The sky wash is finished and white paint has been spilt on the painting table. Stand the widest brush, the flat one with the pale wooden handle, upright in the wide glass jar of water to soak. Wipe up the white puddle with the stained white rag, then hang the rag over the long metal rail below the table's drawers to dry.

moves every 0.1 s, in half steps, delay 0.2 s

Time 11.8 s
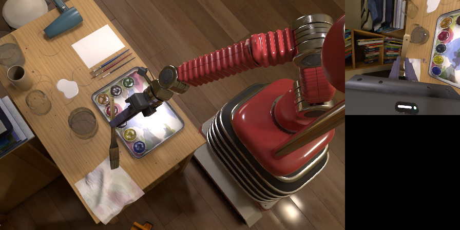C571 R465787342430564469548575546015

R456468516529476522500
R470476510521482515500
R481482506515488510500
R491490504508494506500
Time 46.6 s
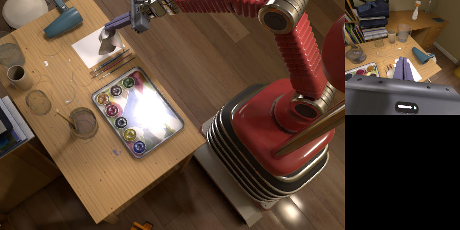C571 R457790437418558494493500600002

R477500497498500504500
R449502494499502506500
R421506491500504509500
R403506491499506511500
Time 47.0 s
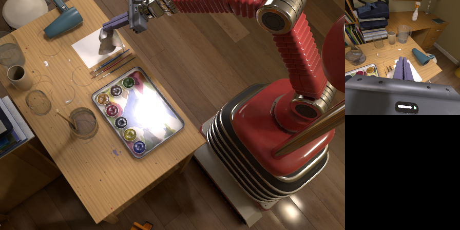C571 R451790436417556494493500600002

R391508489501506512500
R388506490501504512500
R389508488500504513500
R388508490500506513500
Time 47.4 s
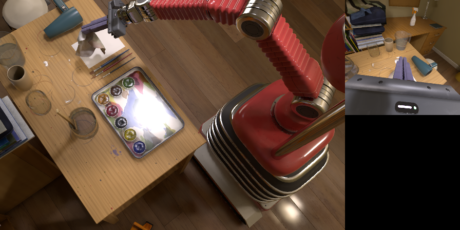C571 R429792434413550497496500600002

R388506490500506513500
R389506488500506513500
R396514492500506513500
R406524495502506514500
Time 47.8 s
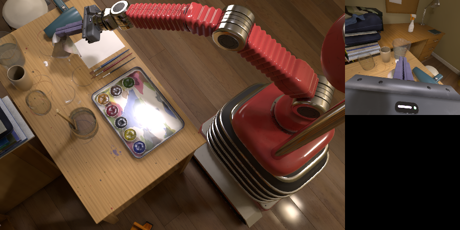C571 R405795432409542499500500600002

R423540501501506516500
R440556503499506515500
R461564505501506512500
R481566502501504507500
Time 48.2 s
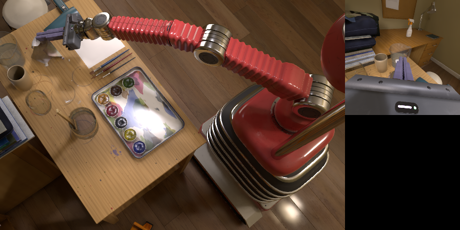C571 R388804431406534503503501600002

R494564499500502504500
R499562497501500503500
R502556492
R506548488
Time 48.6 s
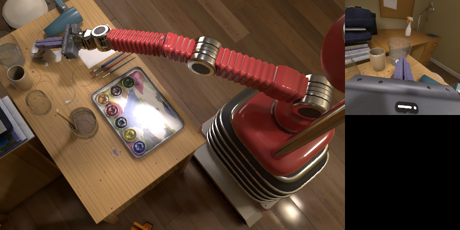C571 R386818431405530505505500600002

R511540483500498500500
R512534481
R512530481499498497500
R513528480500498496500
